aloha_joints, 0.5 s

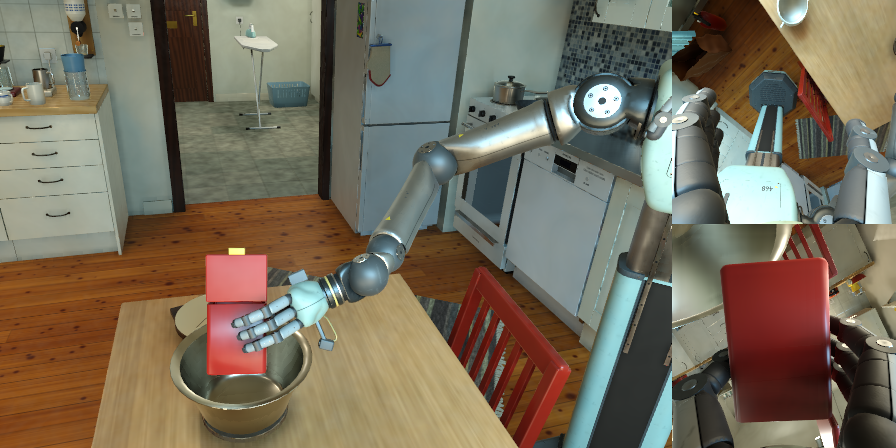R joints 18 63 -38 80 16 -46 15, 649 -689 990, 68 -65 -33, 73 54 43, 75, tips 0 -50 145, 23 43 147, 0 43 147, -23 43 147. L joints 158 -15 -131 70 -56 81 -96, 478 -86 1397, 0 0 -100, 0 -100 0, 126, tips 0 76 145, 23 -74 147, 0 -74 147, -23 -74 147. Torso joints 826. Camera 1234 -208 1558, -79 -42 -43, -48 87 3
[2.750, -0.255, -2.289, 1.216, -0.982, 1.408, -1.673, 1.00, 0.000, 0.076, 0.145, 0.023, -0.074, 0.147, 0.000, -0.074, 0.147, -0.023, -0.074, 0.147, 0.319, 1.101, -0.656, 1.392, 0.283, -0.794, 0.258, 0.60, 0.000, -0.050, 0.145, 0.023, 0.043, 0.147, 0.000, 0.043, 0.147, -0.023, 0.043, 0.147, 0.826]

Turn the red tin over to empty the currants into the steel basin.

[2.750, -0.254, -2.288, 1.217, -0.982, 1.408, -1.673, 1.00, 0.000, 0.076, 0.145, 0.023, -0.074, 0.147, 0.000, -0.074, 0.147, -0.023, -0.074, 0.147, 0.319, 1.102, -0.656, 1.394, 0.284, -0.795, 0.258, 0.48, 0.000, -0.036, 0.144, 0.023, 0.035, 0.146, 0.000, 0.035, 0.146, -0.023, 0.035, 0.146, 0.826]
